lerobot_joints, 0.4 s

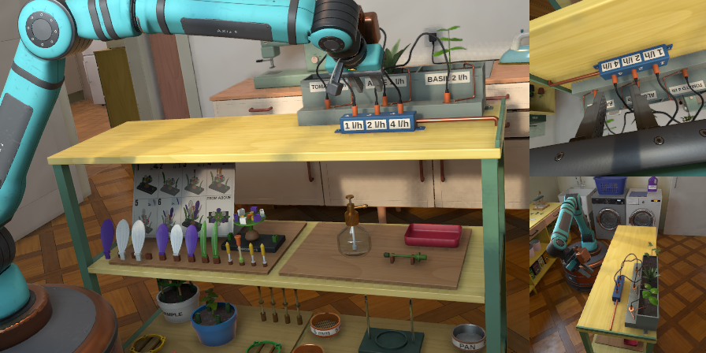R joints 98 31 70 49 70 -88, 90 -955 911, 67 -31 -67, 41 91 0, 32. Camera -1194 -821 1154, 95 9 -31, 4 -99 -14
{"j1.pos": 97.8, "j2.pos": 30.9, "j3.pos": 70.3, "j4.pos": 49.1, "j5.pos": 70.0, "j6.pos": -87.7, "grip.pos": 29}

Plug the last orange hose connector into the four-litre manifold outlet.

{"j1.pos": 97.9, "j2.pos": 31.1, "j3.pos": 68.7, "j4.pos": 45.9, "j5.pos": 72.0, "j6.pos": -86.5, "grip.pos": 29}
